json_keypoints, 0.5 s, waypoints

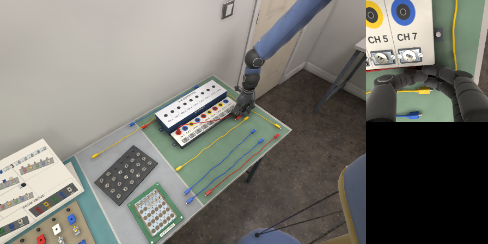R 349 -693 5, -1 0 -100, -75 -66 0, 0, tips 0 -10 157, 15 -1 157, -15 4 159. Base. Camera 494 119 921, 15 -60 -79, -98 -20 -4
{"arm": {"points": [349.5, -694.0, 124.5, 356.4, -686.9, 4.5, 341.3, -700.1, 4.5], "thumb": [0.0, -10.1, 157.0], "index": [15.2, -1.4, 157.5], "middle": [-15.2, 4.0, 159.4]}, "base": [0.0, 0.0, 0.000]}

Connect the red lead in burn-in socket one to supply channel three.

{"arm": {"points": [344.1, -687.2, 154.2, 351.0, -680.2, 34.2, 335.9, -693.3, 34.2], "thumb": [0.0, -1.7, 152.7], "index": [15.2, -5.4, 155.5], "middle": [-15.2, -5.0, 155.4]}}
